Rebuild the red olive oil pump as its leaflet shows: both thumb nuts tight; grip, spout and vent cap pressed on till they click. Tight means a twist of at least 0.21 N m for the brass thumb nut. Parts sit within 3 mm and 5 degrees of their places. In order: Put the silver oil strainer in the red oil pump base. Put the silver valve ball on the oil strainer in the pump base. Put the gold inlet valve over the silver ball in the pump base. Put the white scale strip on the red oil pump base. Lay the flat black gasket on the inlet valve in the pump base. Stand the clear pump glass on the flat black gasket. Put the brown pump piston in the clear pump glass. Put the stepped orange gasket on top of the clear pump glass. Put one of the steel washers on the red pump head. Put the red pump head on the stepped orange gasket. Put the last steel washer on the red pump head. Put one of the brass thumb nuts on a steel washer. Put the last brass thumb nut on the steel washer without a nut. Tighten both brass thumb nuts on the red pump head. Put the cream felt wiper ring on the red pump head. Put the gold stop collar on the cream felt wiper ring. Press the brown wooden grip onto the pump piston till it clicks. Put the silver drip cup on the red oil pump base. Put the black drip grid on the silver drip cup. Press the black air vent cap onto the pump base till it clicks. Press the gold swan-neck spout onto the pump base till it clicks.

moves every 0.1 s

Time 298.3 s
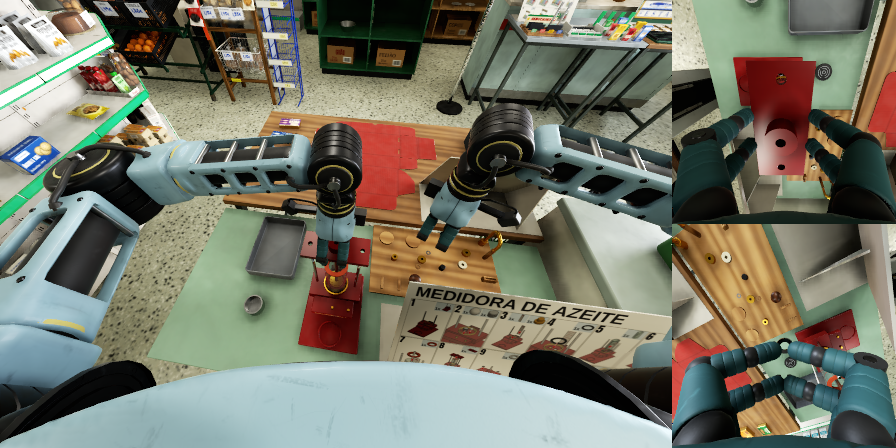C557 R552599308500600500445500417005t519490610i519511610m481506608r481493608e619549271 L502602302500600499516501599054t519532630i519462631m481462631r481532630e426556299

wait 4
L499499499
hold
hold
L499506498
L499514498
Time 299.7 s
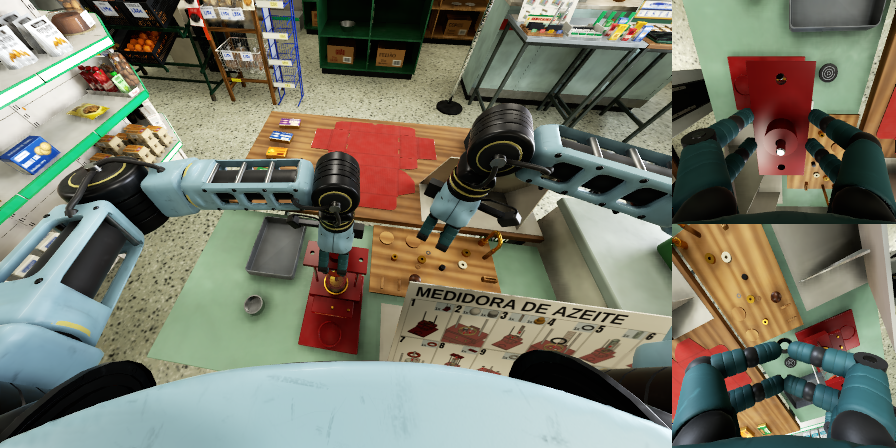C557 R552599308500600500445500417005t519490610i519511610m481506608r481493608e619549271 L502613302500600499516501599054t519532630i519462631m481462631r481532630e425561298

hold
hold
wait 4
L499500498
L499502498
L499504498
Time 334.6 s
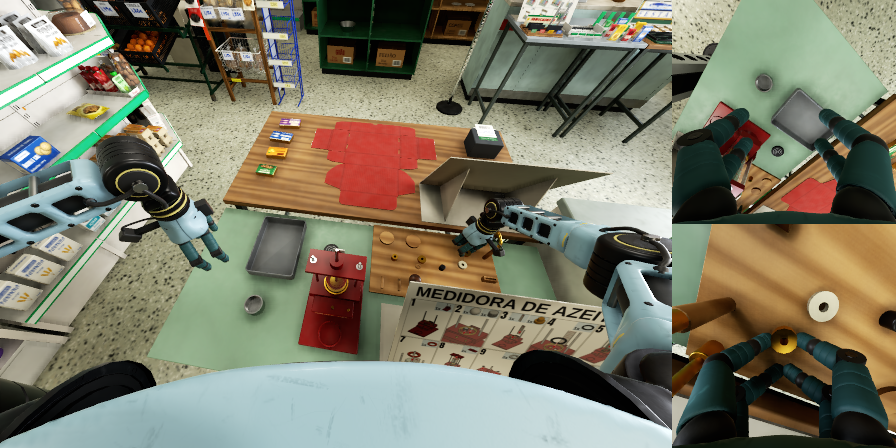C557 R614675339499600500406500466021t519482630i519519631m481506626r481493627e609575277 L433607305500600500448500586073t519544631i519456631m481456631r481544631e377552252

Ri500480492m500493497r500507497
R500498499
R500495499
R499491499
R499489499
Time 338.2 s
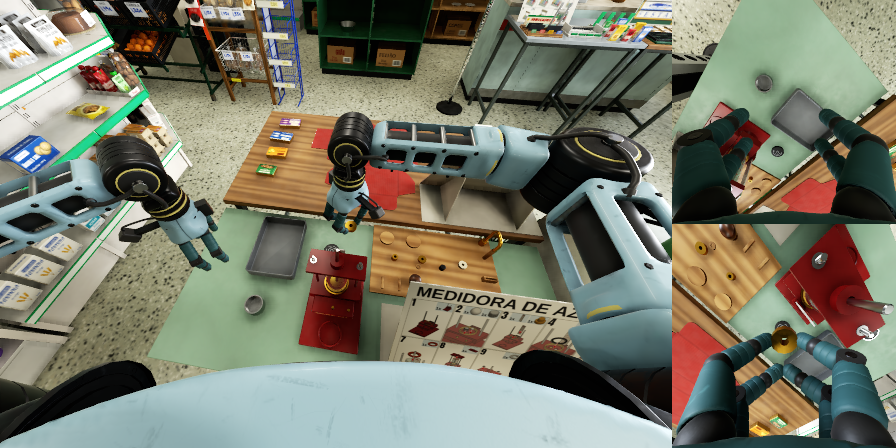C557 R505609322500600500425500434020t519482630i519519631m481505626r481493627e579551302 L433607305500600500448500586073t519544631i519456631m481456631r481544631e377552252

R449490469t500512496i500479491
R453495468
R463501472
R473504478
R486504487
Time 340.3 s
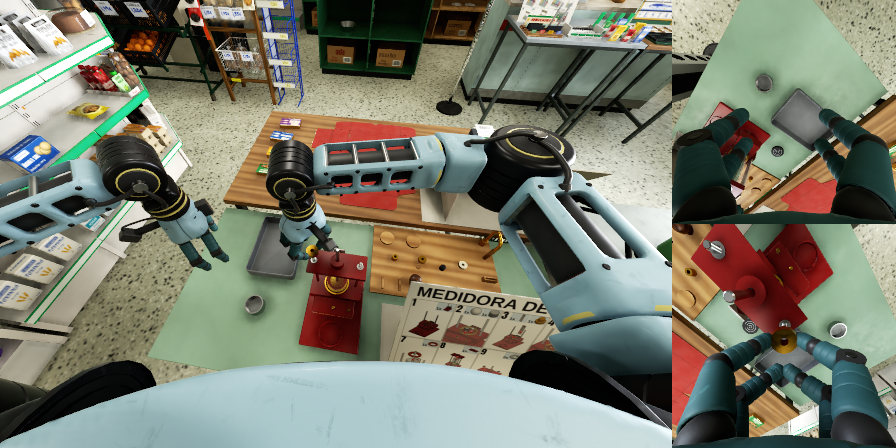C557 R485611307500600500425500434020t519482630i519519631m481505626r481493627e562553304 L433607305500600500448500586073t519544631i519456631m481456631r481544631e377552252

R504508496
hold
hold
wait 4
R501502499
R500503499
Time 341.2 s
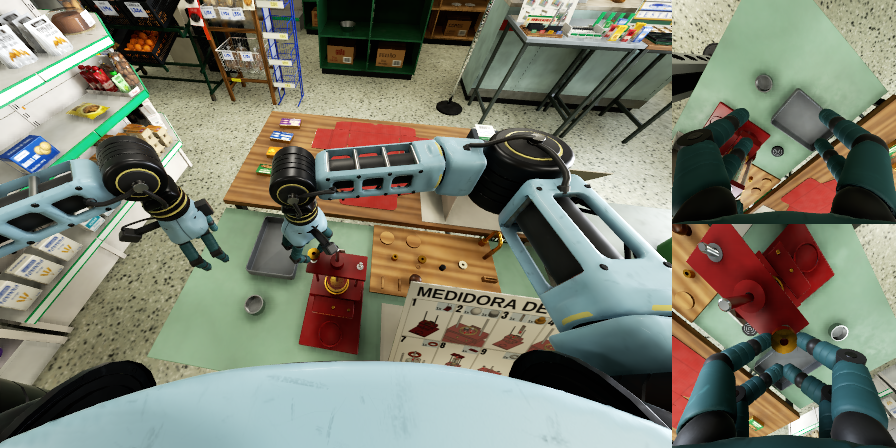C557 R486613307500600500425500434020t519482630i519519631m481505626r481493627e563554304 L433607305500600500448500586073t519544631i519456631m481456631r481544631e377552252

R500505499
R500505499
hold
hold
hold
hold
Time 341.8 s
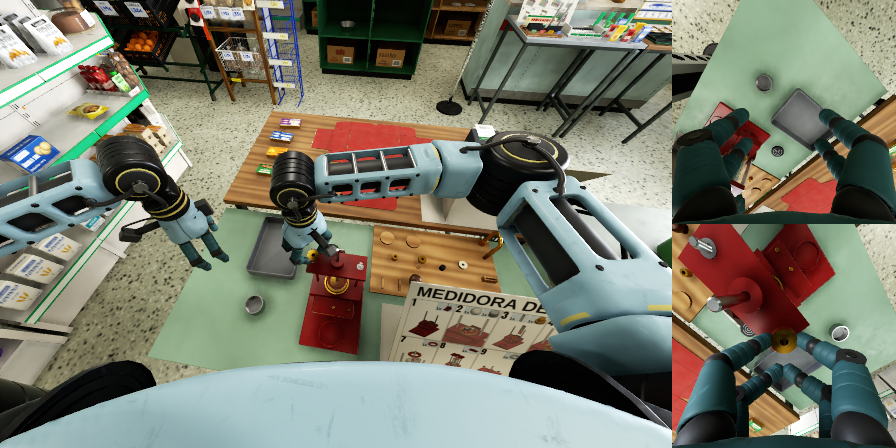C557 R486615307500600500425500434020t519482630i519519631m481505626r481493627e562555304 L433607305500600500448500586073t519544631i519456631m481456631r481544631e377552252

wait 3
R501502499
R502504499
R502506499
R502506499
R501504499
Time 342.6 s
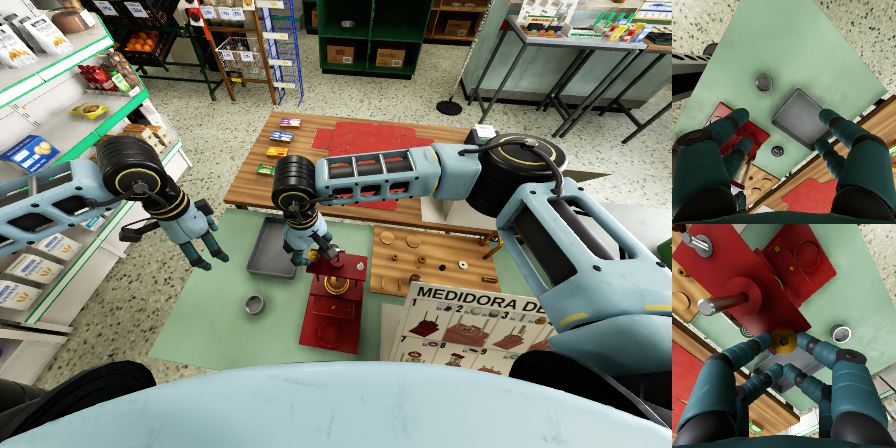C557 R486617307500600500425500434020t519482630i519519631m481505626r481493627e563555304 L433607305500600500448500586073t519544631i519456631m481456631r481544631e378552252

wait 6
Rt500506498i500489496m500497498r500503498
Rt500499500i500499500m500501500r500501500
Rt500498500i500502500m500502500r500498500
Rt500496500i500504500m500504500r500496500
Rt500493500i500507500m500512502r500488502
Ri500507500m500515503r500486503
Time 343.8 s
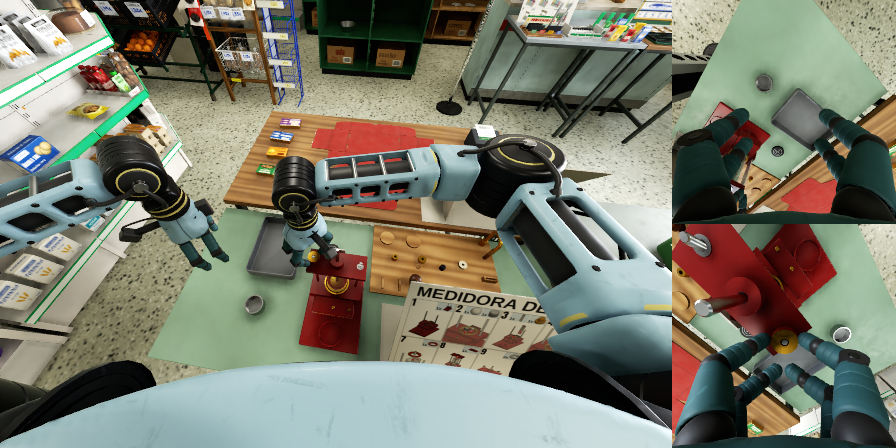C557 R486618307500600500425500434029t518478631i519523631m481510627r481489627e562556304 L433607305500600500448500586073t519544631i519456631m481456631r481544631e377552252

R501500499t500497500i500503500m500514503r500487503
Rm500510503
Rr500495502
Rr500497501
hold
Rm500501500
Rm500501500r500499500
hold
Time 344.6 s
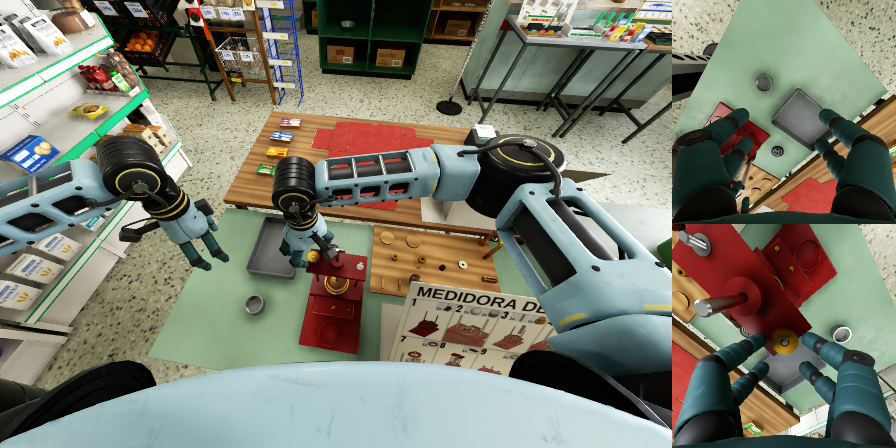C557 R486618307500600500425500434036t518474631i519526631m481525631r481475631e562556304 L433607305500600500448500586073t519544631i519456631m481456631r481544631e377552252

R501495499t500497500i500503500m500504500r500496500
R501487499
R504479503500498500500
R509474510500494500500i500501500
R519474521500489500500
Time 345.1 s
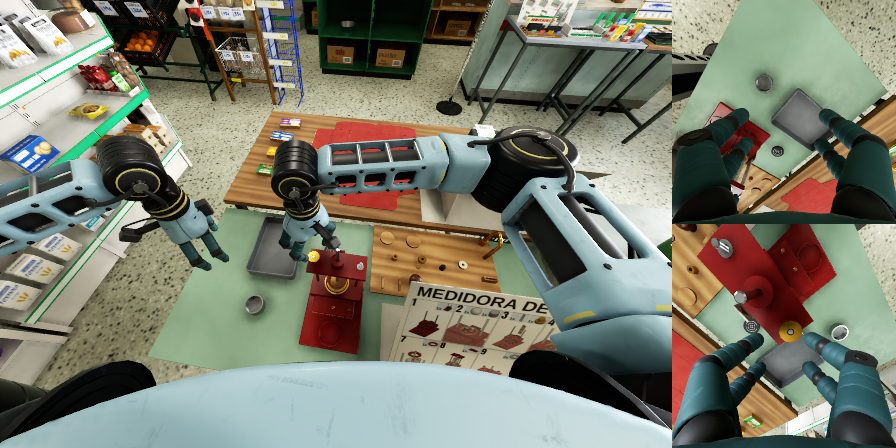C557 R487610309500600500428500431041t518471631i519529631m481529631r481471631e564553304 L433607305500600500448500586073t519544631i519456631m481456631r481544631e378552252

R529478533500484500500
R540488539500480500500
R547502538500479500500
R551515532500478500500
R553525525501478499500
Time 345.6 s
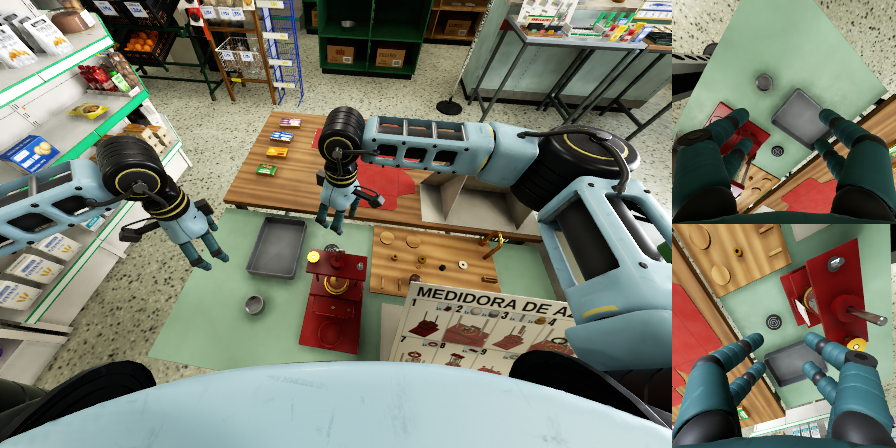C557 R506610325499600499453499412041t518471631i519529631m481529631r481471631e578551302 L433607305500600500448500586073t519544631i519456631m481456631r481544631e377552252

R553530519501478499500
R554533515501478499500e537508485
R554534511500478500500
R554535508500478500500
R553536505500479500500
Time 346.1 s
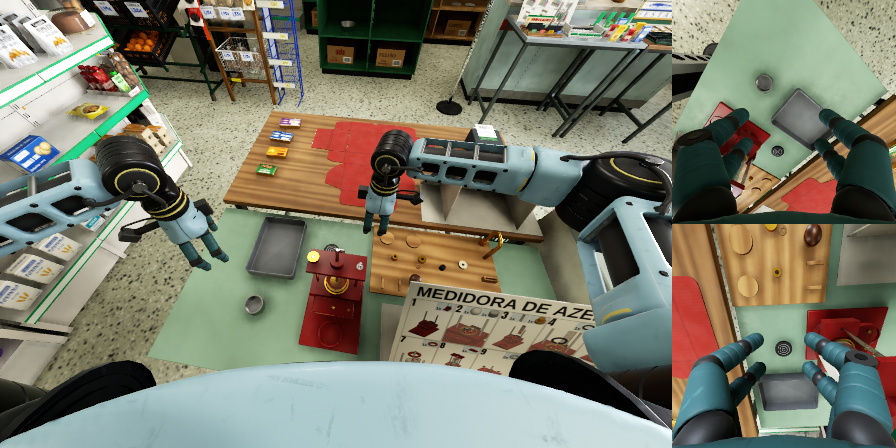C557 R529625331499600499485499401041t518471631i519529631m481529631r481471631e594556295 L433607305500600500448500586073t519544631i519456631m481456631r481544631e377552252

R553538503501479499500
R553538501501479500500
R552538500501478500500
R551539499501478500500
R550541498501478499500
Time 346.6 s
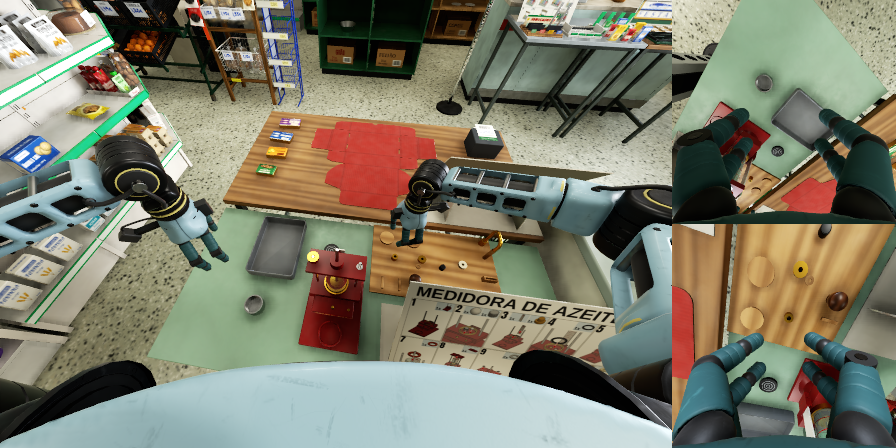C557 R552642333499600500519500402041t518471631i519529631m481529631r481471631e606560286 L433607305500600500448500586073t519544631i519456631m481456631r481544631e377552252

R550542498501478499500
R549543497500478500500
R547543496500479500500e508509488
R544542495501480500500e505509491
R538537496501482500500
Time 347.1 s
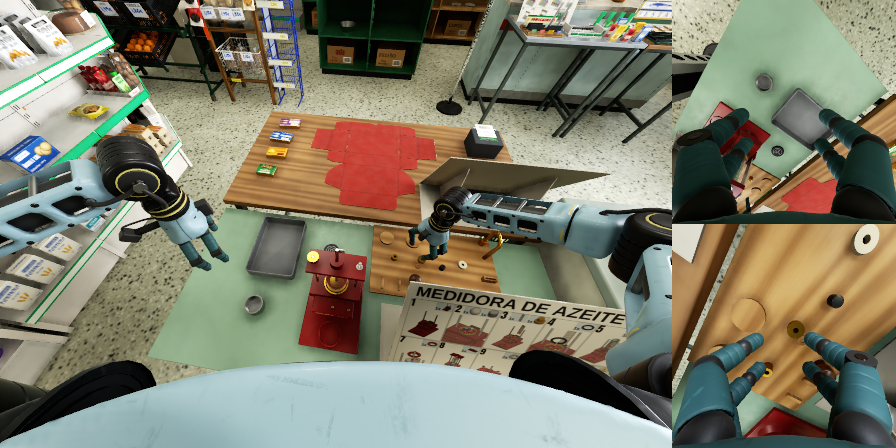C557 R573662332499600499550500413041t518471631i519529631m481529631r481471631e611565280 L433607305500600500448500586073t519544631i519456631m481456631r481544631e377552252

R530530497501485500500
R520521497501490499500
R509510498501495499500
hold
hold
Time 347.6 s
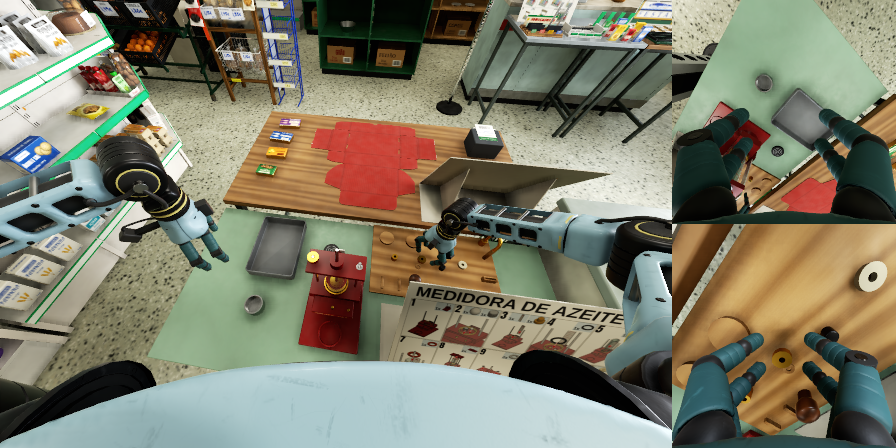C557 R580669331500600500559500420041t518471631i519529631m481529631r481471631e611568278 L433608305500600500448500586073t519544631i519456631m481456631r481544631e377552252

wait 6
R499500499
hold
hold
hold
R498506499
R497512500
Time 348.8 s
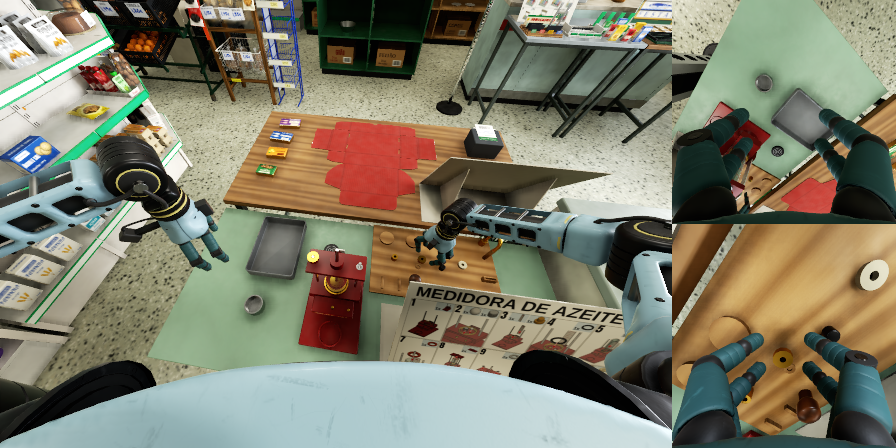C557 R580670331500600500559500419041t518471631i519529631m481529631r481471631e611568279 L433607305500600500448500586073t519544631i519456631m481456631r481544631e377552252

R497516500
R499514499
R499509499
hold
hold
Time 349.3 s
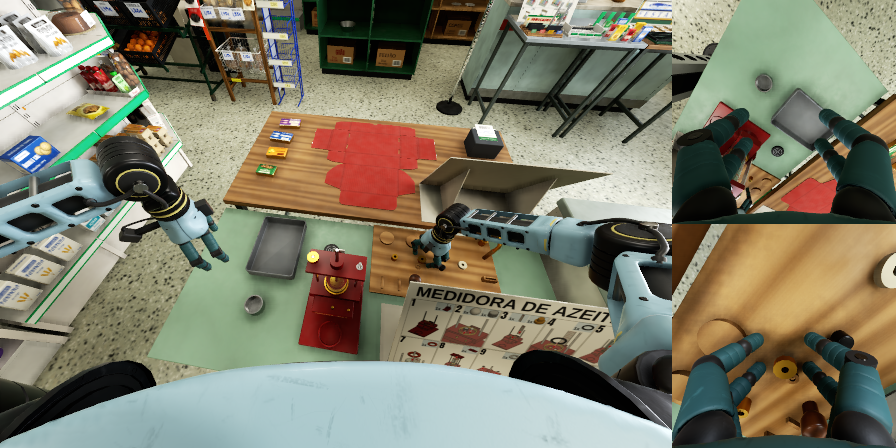C557 R579675331500600500559500419041t518471631i519529631m481529631r481471631e608571280 L433608305500600500448500586073t519544631i519456631m481456631r481544631e377552252

hold
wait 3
R500499499500499500500t500511500i500488500m500488500r500512500
hold
Rt500511500i500488500m500488500r500512500
R501500499500501500500t500502500i500495499m500495499r500504499
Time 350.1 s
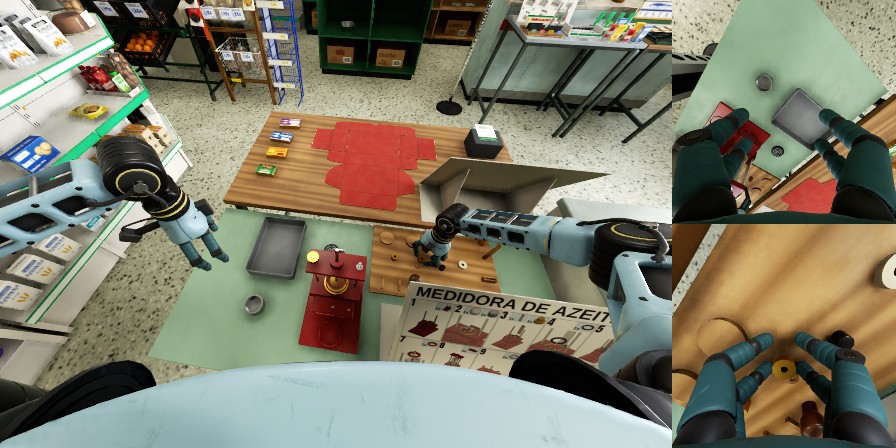C557 R579675331500600500560500420019t518483631i519517631m481520632r481480632e608571280 L433608305500600500448500586073t519544631i519456631m481456631r481544631e377552252

Rt500503499i500492497m500490497r500509497
Rt500507497i500487494m500483493r500516493
Rt500509496i500485493m500481492r500519492
Ri500489495
Ri500495498
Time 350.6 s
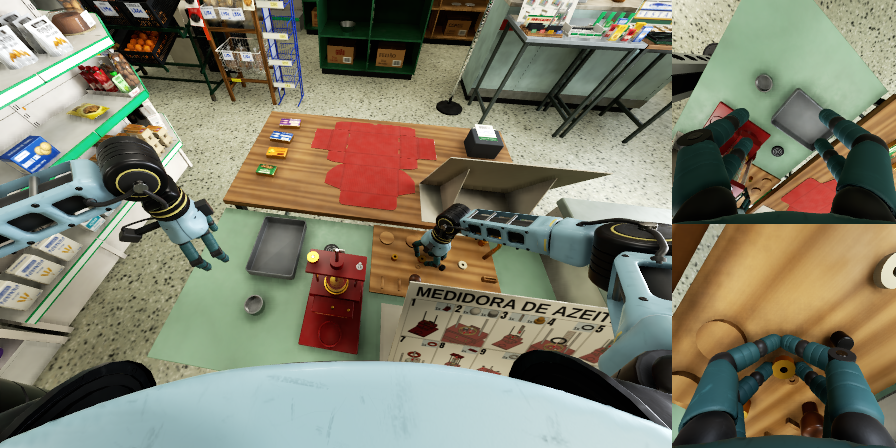C557 R579675331500600500559500419000t518490627i519504625m481519631r481481631e608571280 L433608305500600500448500586073t519544631i519456631m481456631r481544631e377552252

R499498499
R499495499t500501500
R500491499
R501489499
R501489499
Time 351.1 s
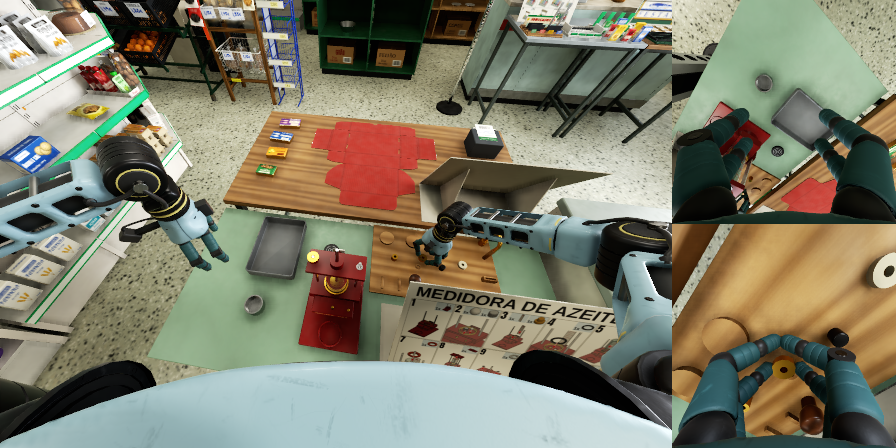C557 R579673331500600500559500419000t518490628i519504625m481519631r481481631e609570279 L433608305500600500448500586073t519544631i519456631m481456631r481544631e377552252

R500492499
hold
hold
hold
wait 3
R491490496500498500500
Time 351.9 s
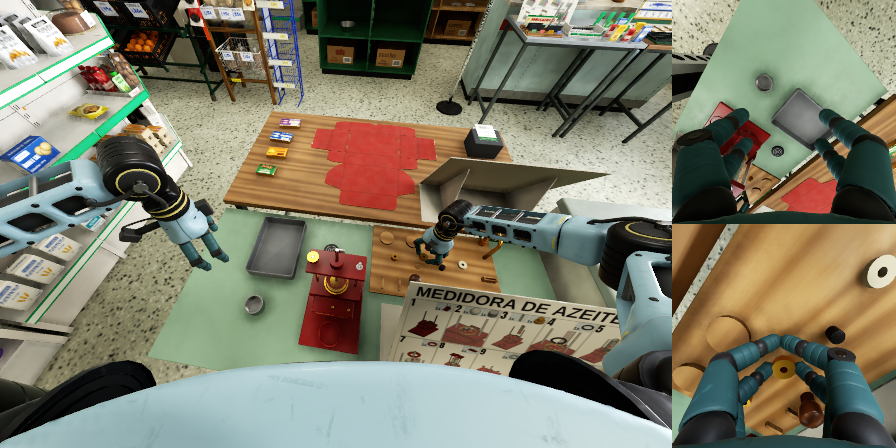C557 R579671331500600500559500419000t518490628i519504625m481519631r481481631e610569279 L433607305500600500448500586073t519544631i519456631m481456631r481544631e377552252

R482480492500496500500
R472467486500494500500
R465460483500493500500
R461455480500493500500
R460453479500492501500e503483502
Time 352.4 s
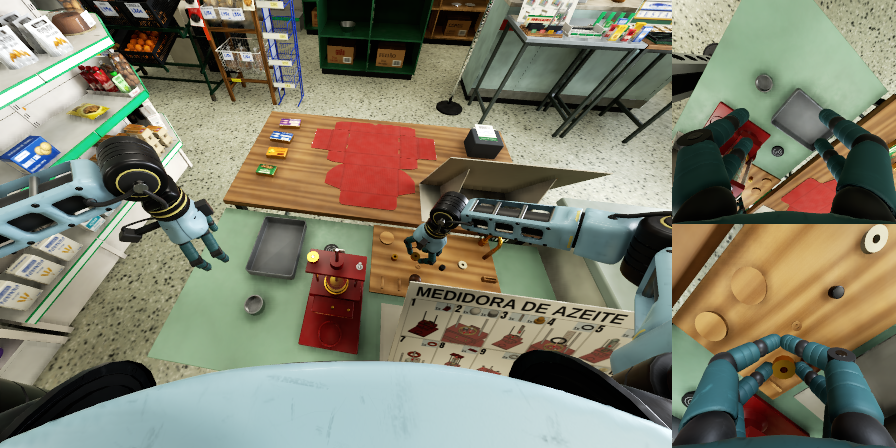C557 R565655325500600501567501425000t518490628i519504625m481519631r481481631e613564278 L433608305500600500448500586073t519544631i519456631m481456631r481544631e377552252

R460452479499492500500
R460452479499492500500
R460452480499492500500
R460452480499491500500
R459453481499491500500
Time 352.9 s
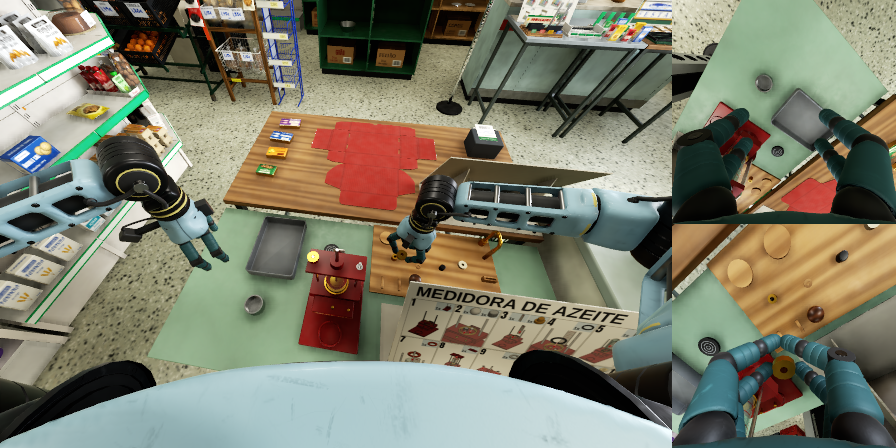C557 R547634316500600501576501435000t518490628i519504625m481519631r481481631e612557280 L433607305500600500448500586073t519544631i519456631m481456631r481544631e377552252

R457453480499491500500
R456454481499492500500
R455456481499492500500e475483525
R455460480499492501500
R456465479499492501500
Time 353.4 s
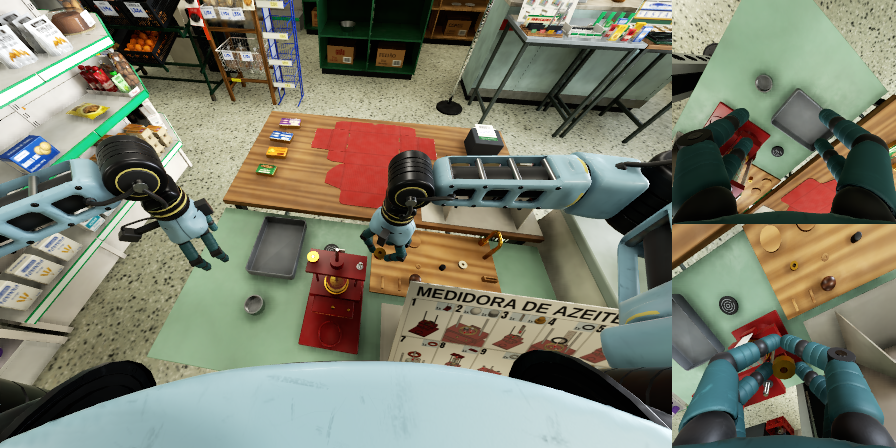C557 R528614308500600501583500445000t518490628i519504625m481519631r481481630e603550290 L433607305500600500448500586073t519544631i519456631m481456631r481544631e377552252

R463473481499494500500
R471481484499496500500
R483490490
hold
hold
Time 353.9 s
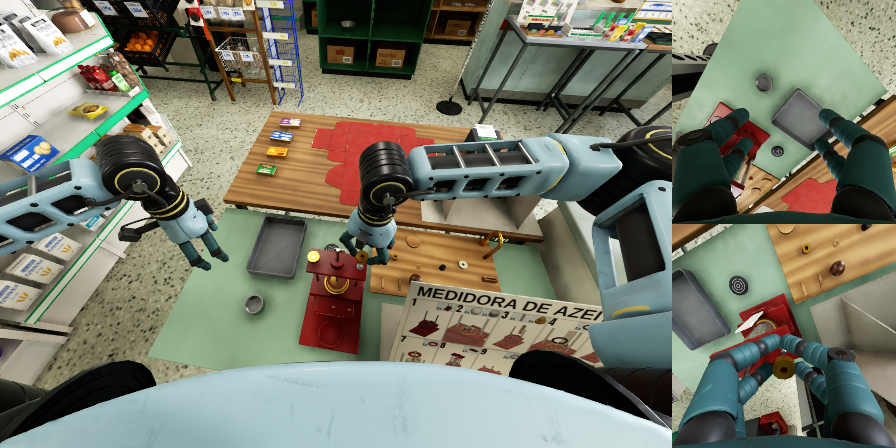C557 R518608303500600500586500449000t518490628i519504625m481519631r481481630e594548296 L433607305500600500448500586073t519544631i519456631m481456631r481544631e377552252

R501499499
hold
R501499499500499500500
hold
hold
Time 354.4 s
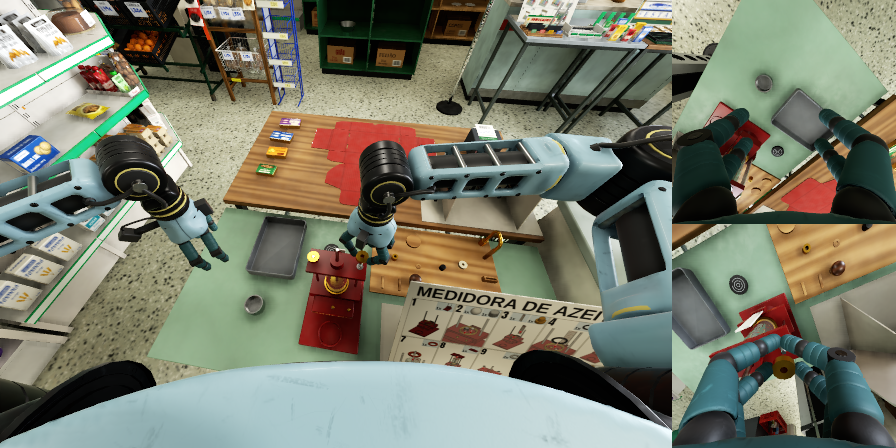C557 R518608303500600500586500449000t518490628i519504625m481519631r481481630e594548296 L433607305500600500448500586073t519544631i519456631m481456631r481544631e377552252

hold
hold
hold
R501500499
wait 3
R501504499
R501509499
R501512499
R501512500
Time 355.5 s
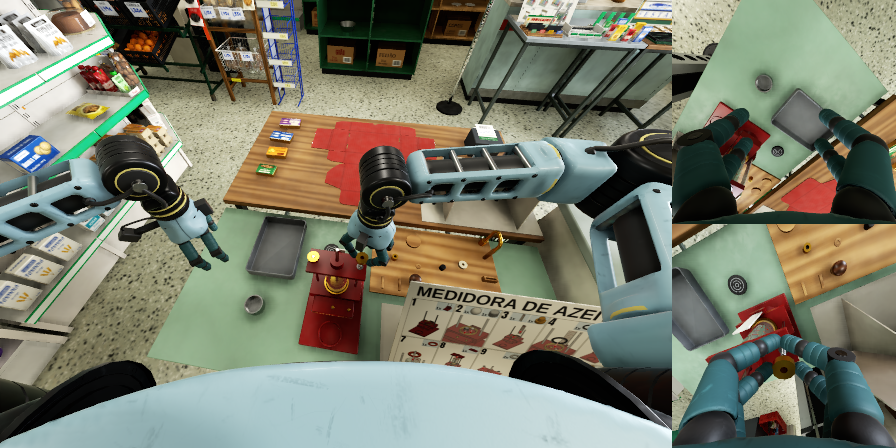C557 R518611303500600500586500449000t518490628i519504625m481519631r481481630e594549296 L433607305500600500448500586073t519544631i519456631m481456631r481544631e377552252

R501508500
R501504499
hold
hold
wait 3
R500501498
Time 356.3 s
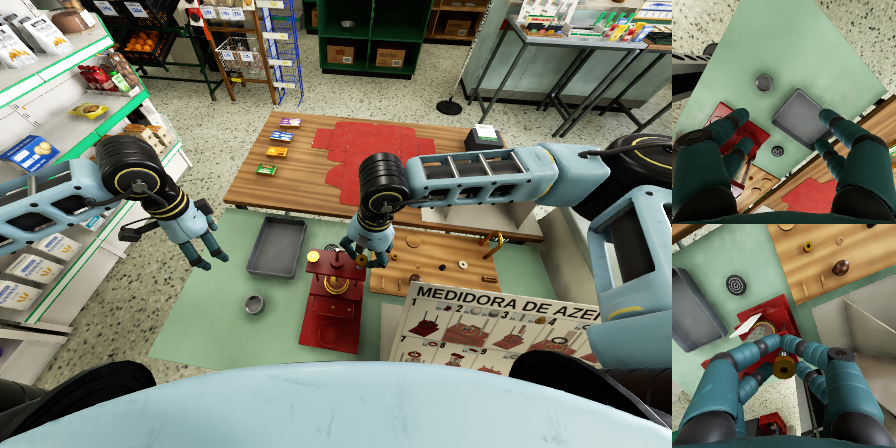C557 R518613303500600500586500449000t518490628i519504625m481519631r481481630e594550296 L433607305500600500448500586073t519544631i519456631m481456631r481544631e377552252

R500503498
R500505498
R500505499
hold
hold
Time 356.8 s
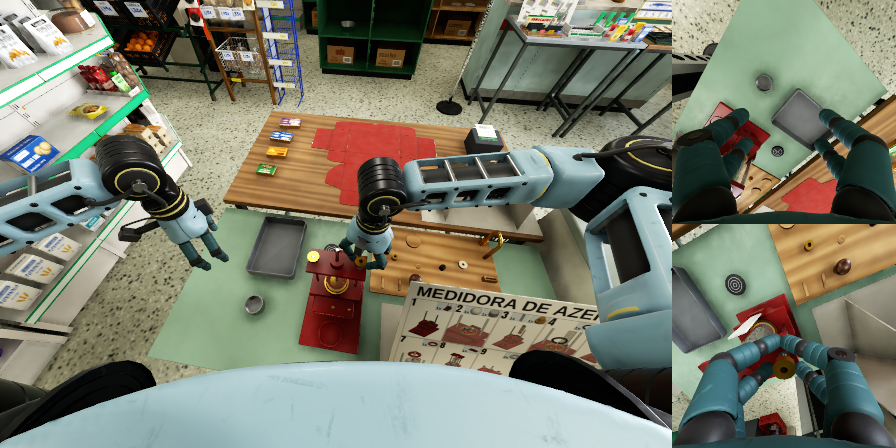C557 R518615303500600500586500449000t518490628i519504625m481519631r481481630e593551296 L433607305500600500448500586073t519544631i519456631m481456631r481544631e377552252

hold
hold
hold
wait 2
R501502499
R501505499
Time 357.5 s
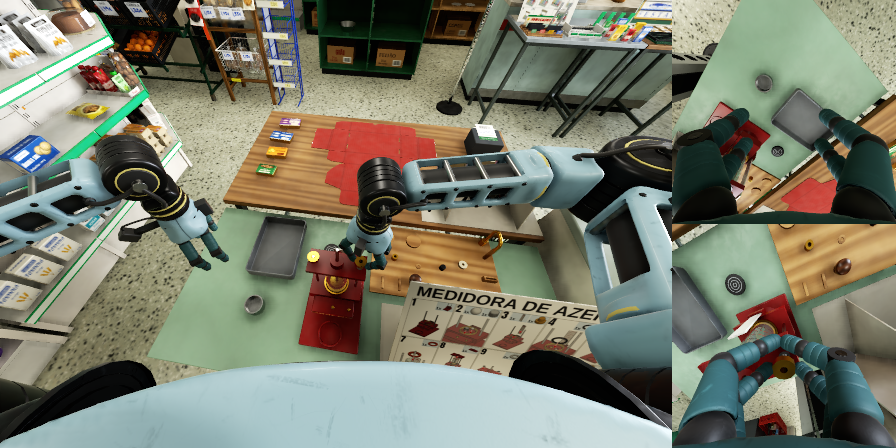C557 R518615303500600500586500449000t518490628i519504625m481519631r481481630e593551296 L433607305500600500448500586073t519544631i519456631m481456631r481544631e377552252

R501506499
R501506499
hold
hold
R501500499
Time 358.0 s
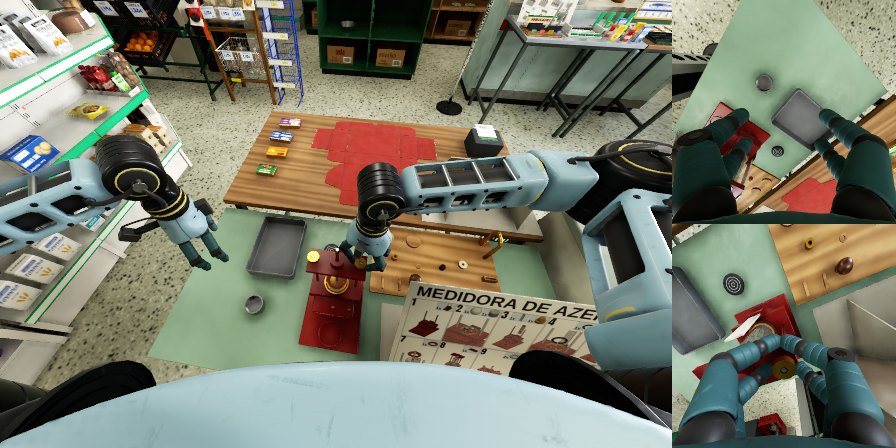C557 R518617303500600500586500449000t518490628i519504625m481519631r481481630e593552296 L433607305500600500448500586073t519544631i519456631m481456631r481544631e377552252

hold
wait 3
Rt500499500i500501500m500484494r500515494 L513500498500497500500t500488500i500512500m500512500r500487500
Rt500494502i500509503m500493497r500507498 L526501496500493500500
Rt500487503i500518505m500503500r500497500 L542503495500489500500t500488500i500512500m500512500r500488500
Rt500486503i500520505m500507500r500494500 L552504494500486500500t500490500i500511500m500511500r500489500
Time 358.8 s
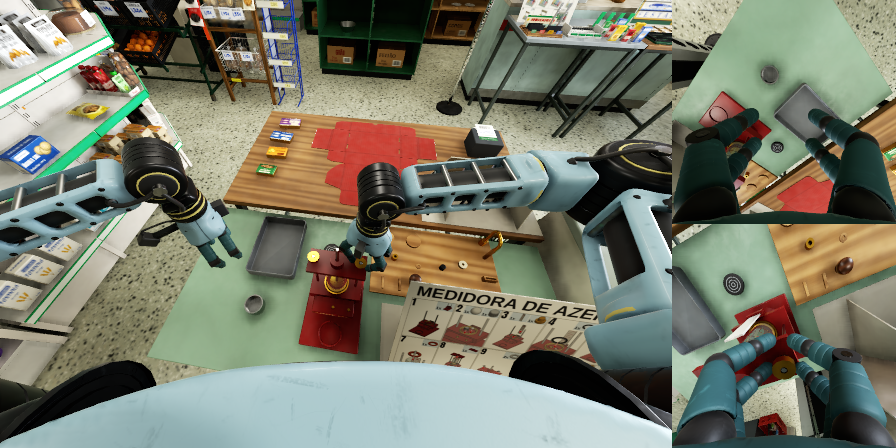C557 R518617303500600500586500449016t518482630i519514629m481521631r481480631e594552296 L443608304500600500440500580049t519532631i519467631m481467631r481532631e379554258

Rm500507501r500493501 L559505493500485500500t500494499i500509499m500509499r500491499e526509548
L561505492500484500500t500496500i500504500m500504500r500496500
Rm500502500r500498500 L562505492500484500500t500494498i500509498m500509498r500492498
L562505492500484499500t500487497i500519495m500519495r500482495
L560504492500485499500t500497499i500505499m500505499r500495499
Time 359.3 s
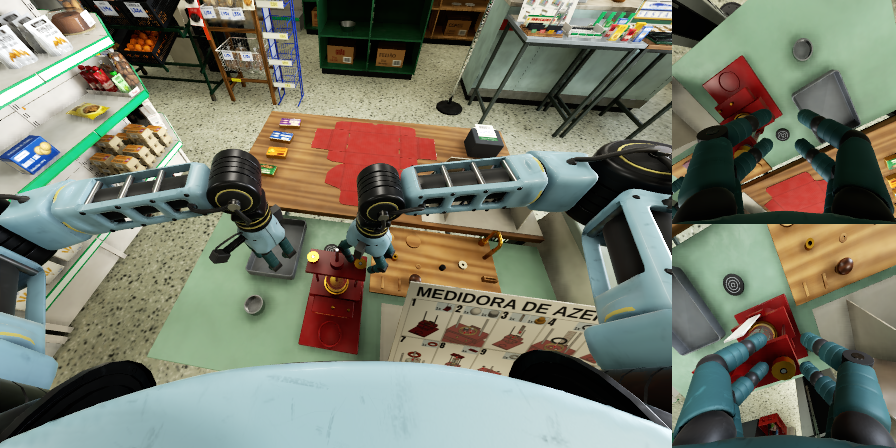C557 R518618303500600500586500449034t518475631i519525631m481526631r481474631e593552296 L469611301499600499423500563020t519519629i519483629m481483629r481517628e394559280

L555504492501486499500t500504502i500495502m500495502r500505502
L545503493501488499500i500490503m500490503
L534503495501491499500
L520501497500495499500
R499499499
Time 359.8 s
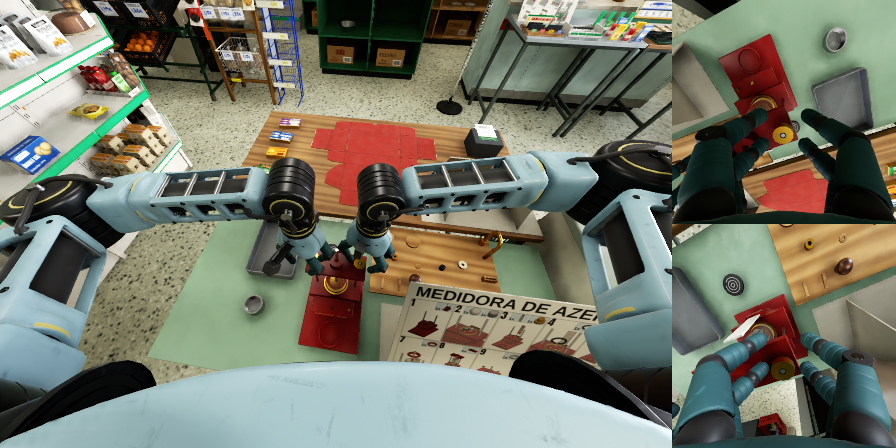C557 R518618303500600500586500449034t518475631i519525631m481526631r481475631e593552296 L486612299499600500414499551034t519525631i519475631m481475631r481525631e410563292

Lm500499500
hold
hold
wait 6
L499500499
hold
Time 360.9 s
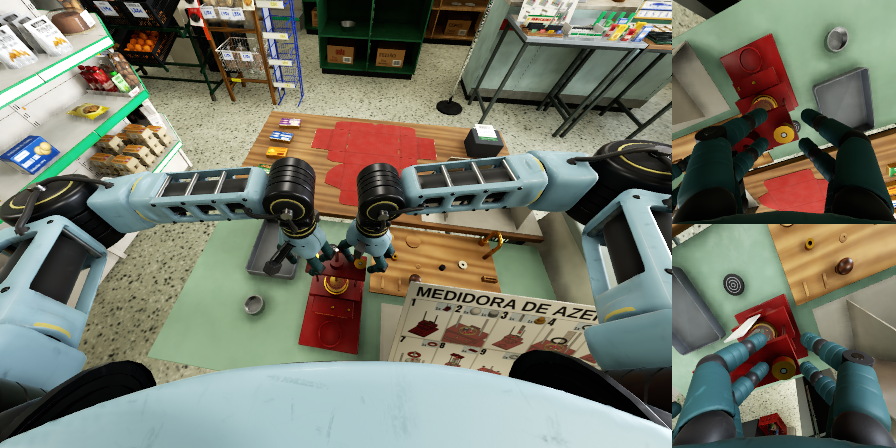C557 R518617303500600500586500449034t518475631i519525631m481526631r481475631e593552296 L486612299500600500414500551034t519525631i519475631m481475631r481525631e410563292

hold
hold
L500505499
L500511498
L500515498
L499514499
